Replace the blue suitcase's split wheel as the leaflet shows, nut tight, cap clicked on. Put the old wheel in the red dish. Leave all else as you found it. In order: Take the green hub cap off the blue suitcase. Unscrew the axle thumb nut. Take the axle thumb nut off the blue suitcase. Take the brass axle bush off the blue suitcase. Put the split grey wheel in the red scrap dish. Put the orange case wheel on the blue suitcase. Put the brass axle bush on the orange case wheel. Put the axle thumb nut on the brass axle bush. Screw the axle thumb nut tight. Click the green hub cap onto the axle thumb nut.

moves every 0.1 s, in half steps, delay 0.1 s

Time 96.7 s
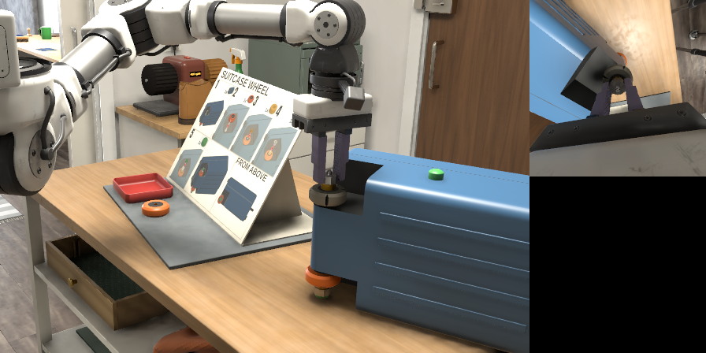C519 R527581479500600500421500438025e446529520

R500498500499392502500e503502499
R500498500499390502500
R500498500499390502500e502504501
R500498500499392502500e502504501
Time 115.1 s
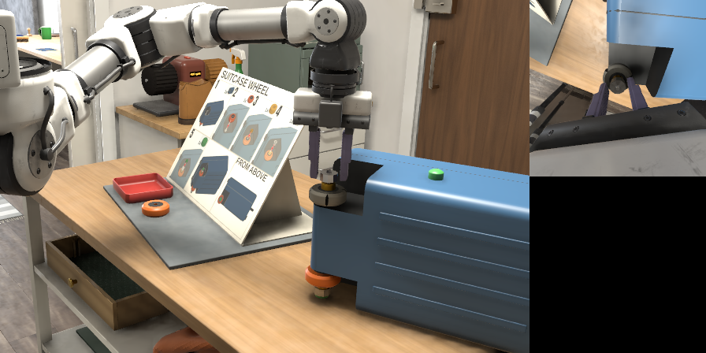C519 R527580479500600500592500462034e448535521

R500500500500608500500
R500500500500608500500e503502499
R500500500500608500500
R500500500501608498500e498494499
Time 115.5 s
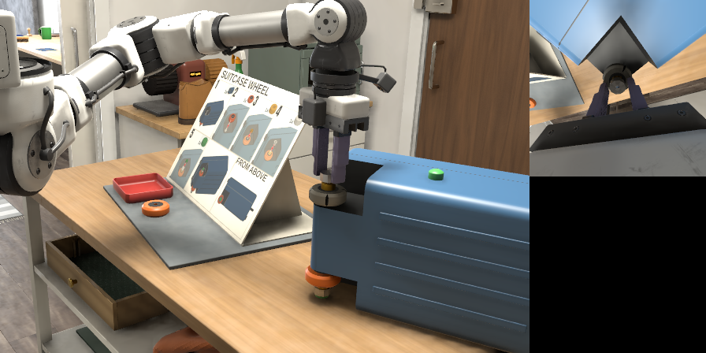C519 R527580479500600500535500406034e449538522

R500502500500608500500e498494499
R499500502500606500500
R500500500498606499500e497498501
R500500500498608499500
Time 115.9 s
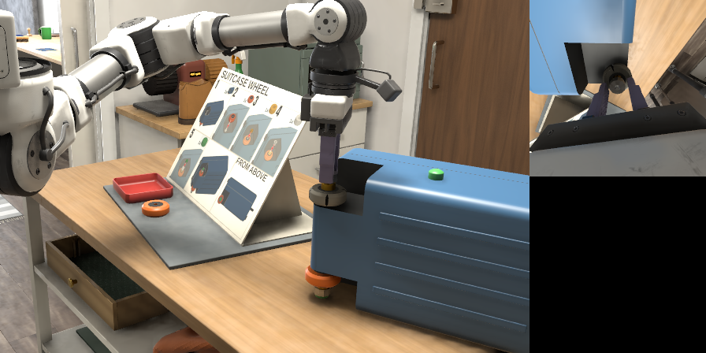C519 R527580479500600499456499410034e449538522

R498500499501608498500e502508501
R500500500501608498500e498494499
R502500501500608500500
R500500500500608500500e500500500
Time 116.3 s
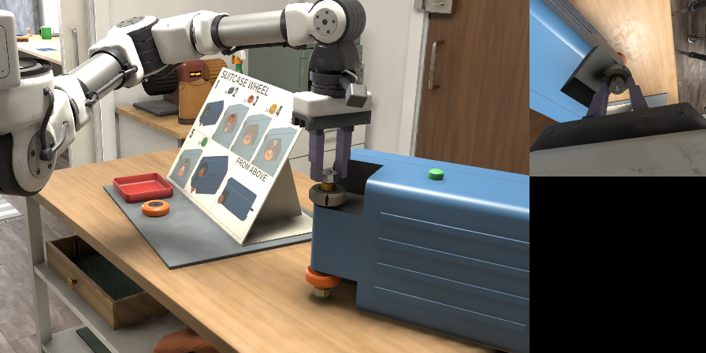C519 R527580479500600500404500470034e449538522

R500500500500608500500e497488498
R500498500501608498500
R498500499501608498500e500500500
R500502500500608500500e498494499
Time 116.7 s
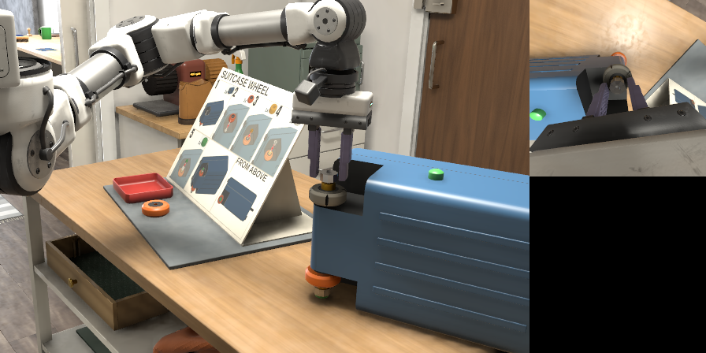C519 R527580479500600500413500550034e449538522

R500500500500608500500
R500500500500608500500e500500500
R500500500500608500500e498494499
R500498500500606500500
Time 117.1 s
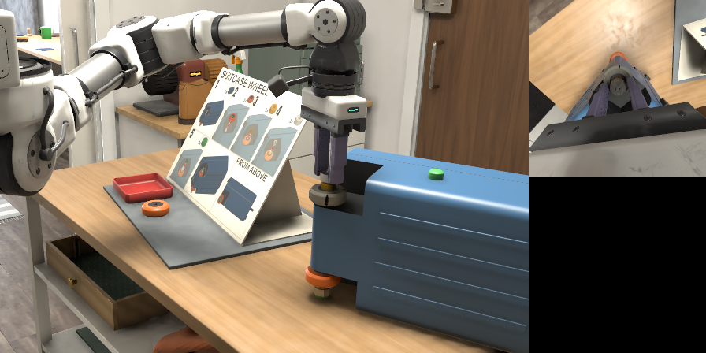C519 R527580479500600500477500597034e449537522

R500500500500604500500
R500502500501572498500
R500500500501528498500
hold
